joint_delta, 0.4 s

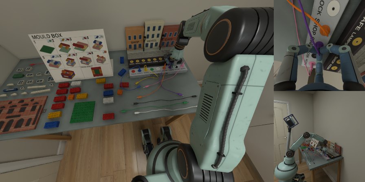R joints 13 26 82 3 61 -3, 528 -118 51, 0 0 -100, 98 -18 0, 2, tips 0 -10 131, 9 5 131, -6 4 131. Torso joints 139. Base. Camera 48 203 553, 50 -6 -87, -12 -99 0

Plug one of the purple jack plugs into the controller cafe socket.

R500500496499508501498t500507497i491495494m507496494 B500500500
